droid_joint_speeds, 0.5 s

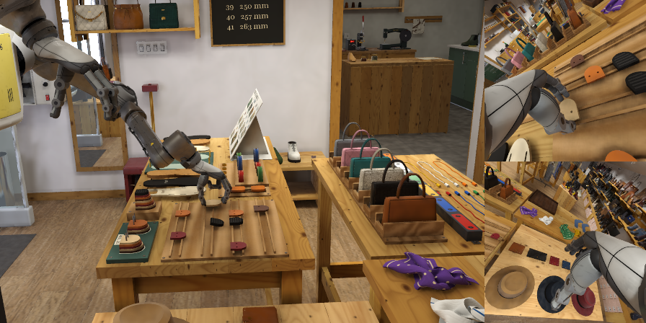R joints 59 69 -25 122 -111 99 -124, 528 -239 1338, 0 0 -100, 100 0 0, 104, tips 9 -10 133, 25 112 135, 7 113 135, -11 113 131. L joints 20 59 -57 98 11 -60 92, 581 426 899, 0 0 -100, -87 -49 0, 54, tips 13 -16 134, 26 -85 135, 7 -86 136, -11 -43 71. Torso joints 932. Base. Camera 1045 -1108 1521, -22 93 -29, 97 22 -3

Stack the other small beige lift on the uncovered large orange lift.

[0.00, 0.00, 0.00, 0.00, 0.00, 0.00, 0.00, 0.00, 0.000, 0.000, 0.000, 0.000, 0.000, 0.000, 0.000, 0.000, 0.000, 0.000, 0.000, 0.000, 0.00, -0.01, 0.00, -0.01, -0.01, 0.00, 0.00, 0.66, -0.001, -0.003, -0.002, 0.000, 0.008, 0.000, 0.000, 0.006, -0.001, 0.000, 0.000, 0.000, 0.000, 0.000, 0.000, 0.000]
